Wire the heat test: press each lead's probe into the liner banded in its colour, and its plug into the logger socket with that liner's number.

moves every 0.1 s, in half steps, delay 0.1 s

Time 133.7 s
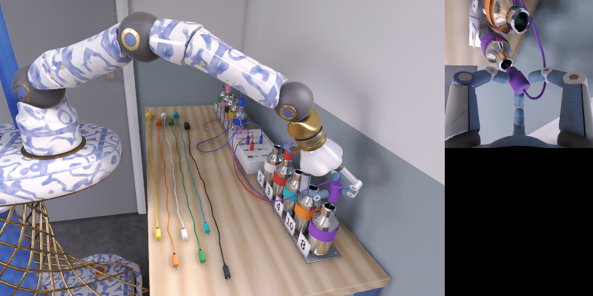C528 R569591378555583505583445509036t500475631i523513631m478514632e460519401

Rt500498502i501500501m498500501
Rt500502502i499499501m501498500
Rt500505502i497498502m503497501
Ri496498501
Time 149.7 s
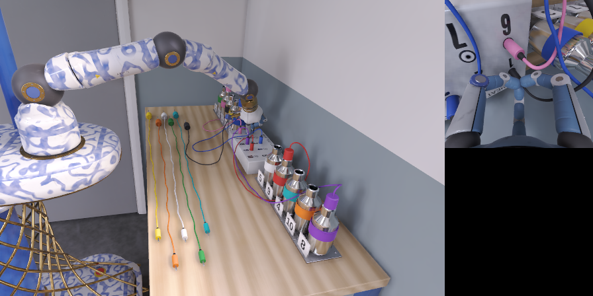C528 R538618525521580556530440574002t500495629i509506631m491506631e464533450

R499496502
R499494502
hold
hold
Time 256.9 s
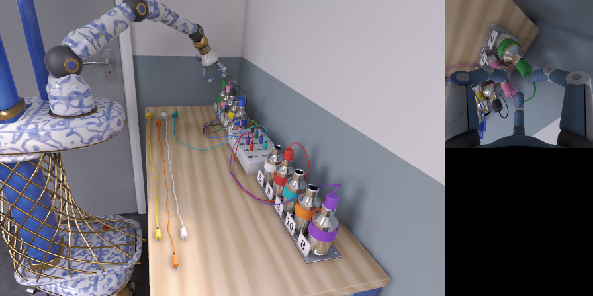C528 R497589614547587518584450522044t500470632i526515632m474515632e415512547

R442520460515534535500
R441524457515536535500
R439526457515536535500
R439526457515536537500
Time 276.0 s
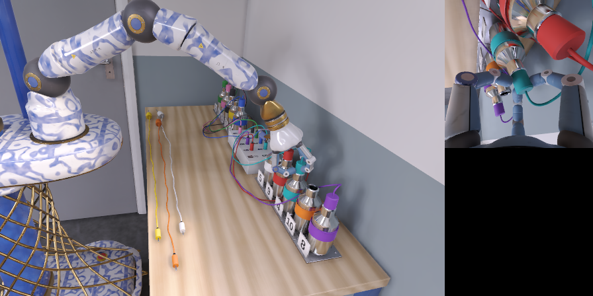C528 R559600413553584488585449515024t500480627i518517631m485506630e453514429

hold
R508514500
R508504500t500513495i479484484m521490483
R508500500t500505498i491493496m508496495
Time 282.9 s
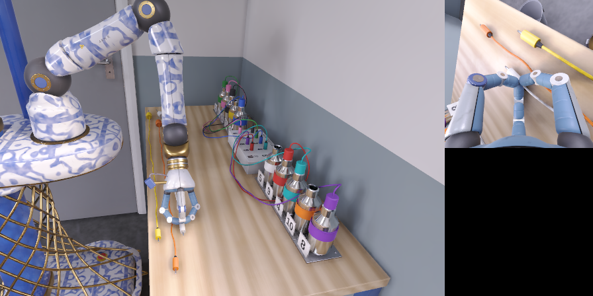C528 R479635393515578439482563575004t500491631i510504633m490505633e452510452

R498448514t500502499m507497495
R508436525506504500500
R520428541513508497500
R542428559522514494500
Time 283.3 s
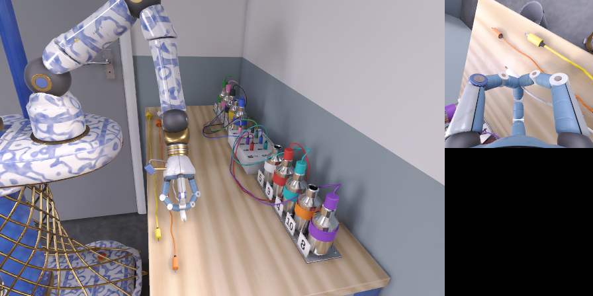C528 R479624397515579440483562577002t500492630i509503632m491504632e445500452

R561430572534520490500
R571430577540522490500
R572432579542524489500
R575434584542524489500
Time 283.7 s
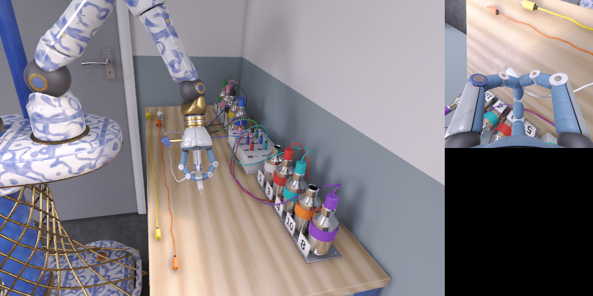C528 R491609412513589457497544590002t500492630i509503632m491504632e434488442

R577440585542522489500
R579450585544524489500t500502500
R580460588545524487500
R583472593545524487500
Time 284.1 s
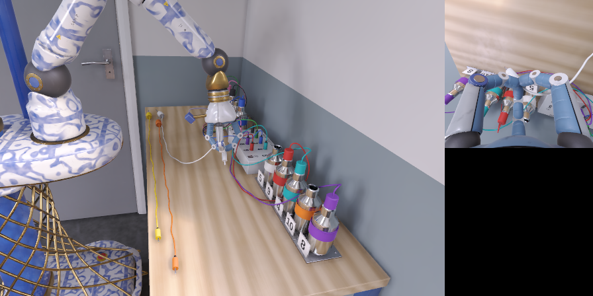C528 R507596431516597484517513598002t500493630i509503632m491504632e432488436

R584484595545524487500
R584498595543524487500
R582508594542524489500
R580514594542524489500
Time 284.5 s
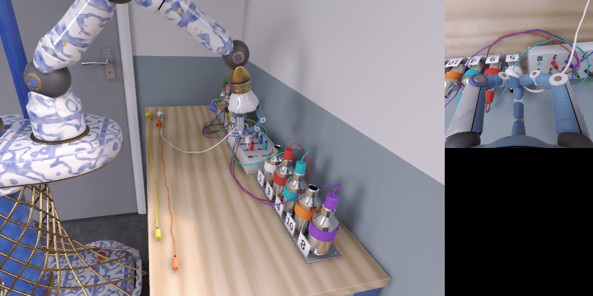C528 R526592453525596511534480592002t500493630i509503632m491504632e439494433

R580518588540524488500
R566528569537522487500
R550542546532518490500
R535554526527516491500
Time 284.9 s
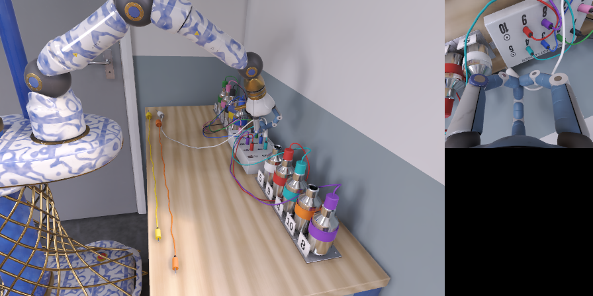C528 R542596472536587533546453576002t500493630i509503632m491504632e449506433

R526560513525514492500
R517552505519510493500
R512540501514508495500
R506522502
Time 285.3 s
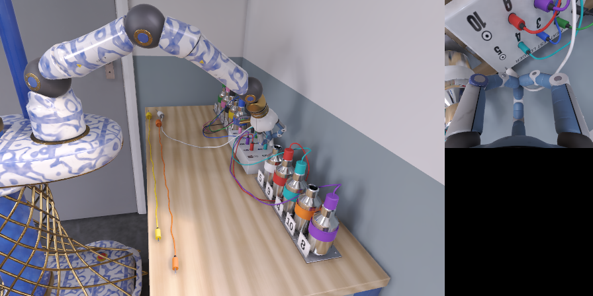C528 R549607476544579543549438562002t500493630i509503632m491504632e455517427

R502508501502502499500
hold
hold
R501500498502500501500
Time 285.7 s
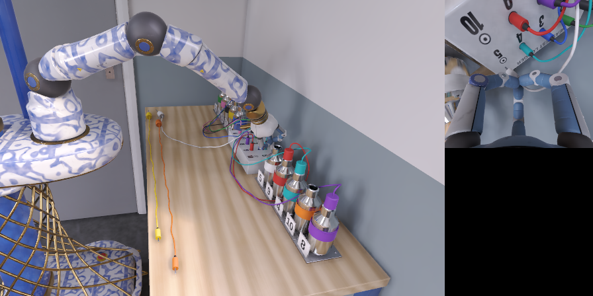C528 R550610476546577545550436558002t500493630i509503632m491504632e456520425

R501502498506500502500
R501506498509500505500
R499508498511500505500
R499508498513500506500
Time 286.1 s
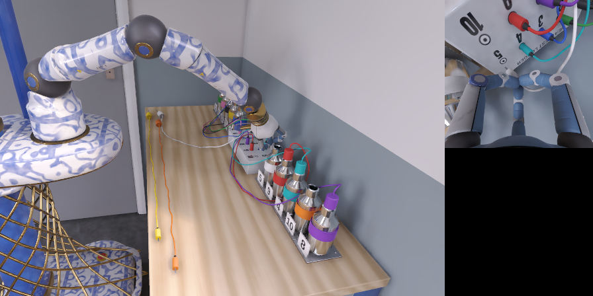C528 R550610476544576548551435556002t500493630i509503632m491504632e456522423

R501506498513500506500
R501508498511500505500
R500508500508500502500
R499510498
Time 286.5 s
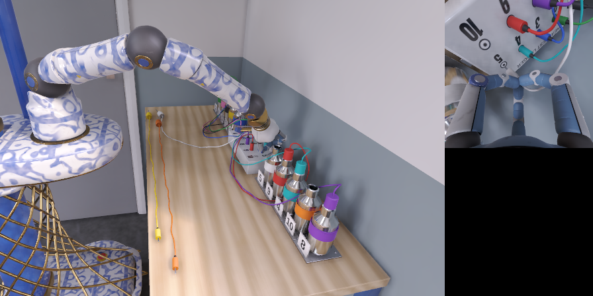C528 R550612476541573555554432550002t500493630i509503632m491504632e457527418

R498510499
R499510502
R500508500
R500510500
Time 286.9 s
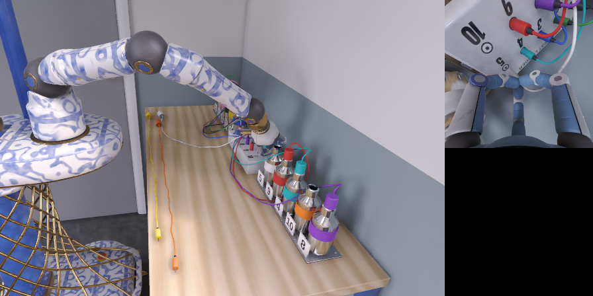C528 R550614476541572556554431549001t500493630i509504632m491504632e457529417

Rt500502499m508496495
hold
hold
Ri492496494
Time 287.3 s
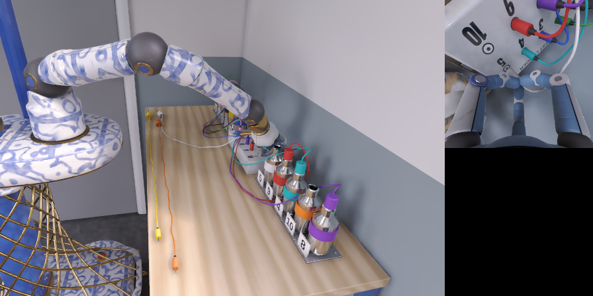C528 R550615476542572556554431549001t500494630i509504633m492505632e457530417

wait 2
R500510500
R500516500
R500518500
R499522502
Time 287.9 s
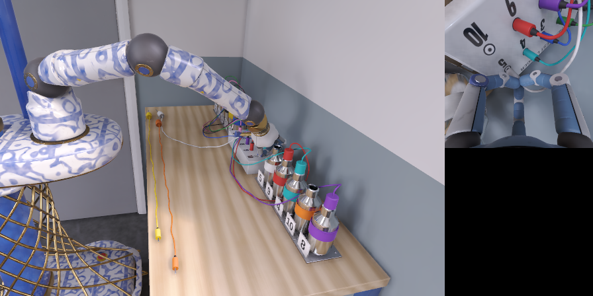C528 R550616476542572556554431549001t500494630i509504632m492505632e458531417

R499526502
R499530504
R499530504
hold
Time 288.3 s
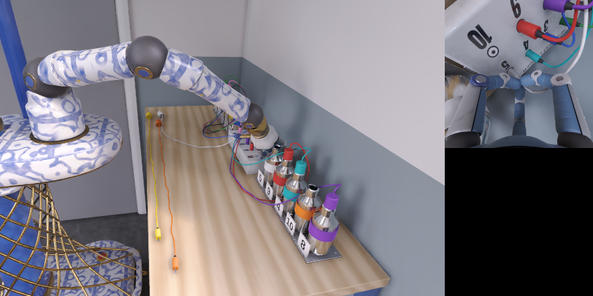C528 R550618476542572556553431549002t500495629i510506632m492507631e458532417

R501510502
R501496502
R499490502
Ri491496495
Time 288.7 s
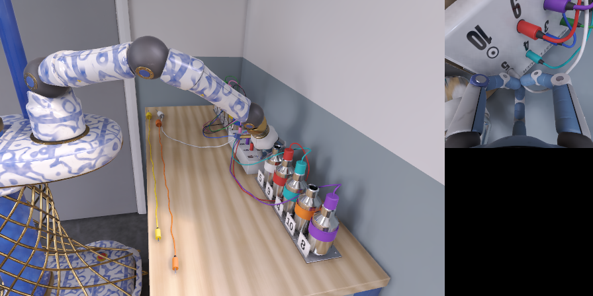C528 R550617476541572556554431549002t500494629i510505633m492506632e458532417

R500496500t500500501i493498496m505497496
Rt500501500
Rt500501500m506497496
Rt500499500i495499496m504498497
Rt500496501i499502498m499501499
R500496500t500492502i503504499m495503500
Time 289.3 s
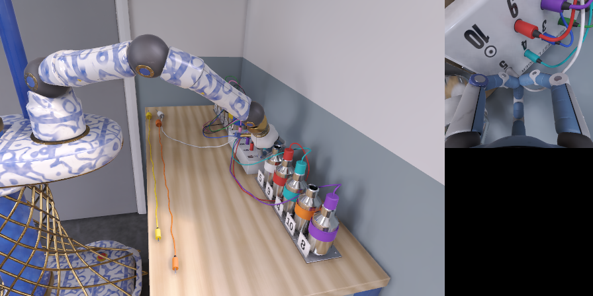C528 R550617476541572556554431549002t500492630i509503633m492504632e458531417

Rt500492502i505505500m494504500
Ri505505501m495504501
Ri503503501
Ri501501500
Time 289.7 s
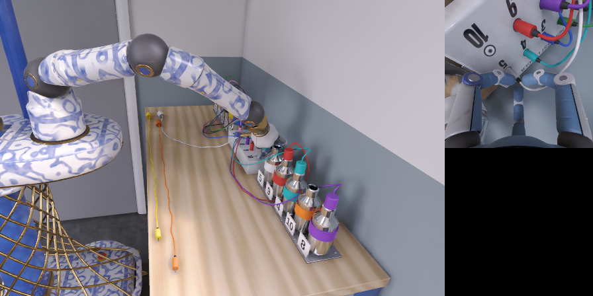C528 R550616476541572556554431549015t500484632i513508632m487507632e458531417

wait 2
Rt500499500i501500500m499500500
R496486493t500494500i505503500m495503500
R488466484t500499500i501500500m499500500
R474452487501502504500t500495500i505503500m495503500
R462446494500506508500t500493500i507504500m493504500
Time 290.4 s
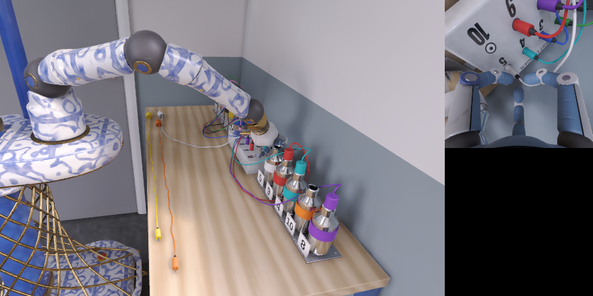C528 R549613474542572556554431549023t500480632i516510632m484510633e456528416

R444458524502514517500
R424478558503524528500
R410492582503528534500
R406496587505530536500
